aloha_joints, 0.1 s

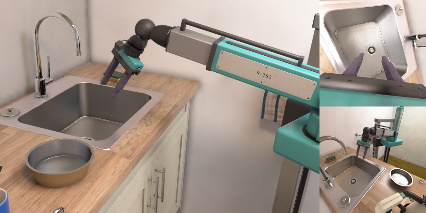R joints 66 100 131 7 -71 -67, 389 -694 274, 30 -40 -87, -7 -92 40, 64. Torso joints 618. Camera 1121 375 787, -62 -67 -41, -74 67 5
[1.155, 1.738, 0.131, 0.117, -1.231, -1.163, 0.50, 0.618]

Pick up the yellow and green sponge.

[1.210, 1.729, 0.147, 0.119, -1.216, -1.047, 0.55, 0.618]
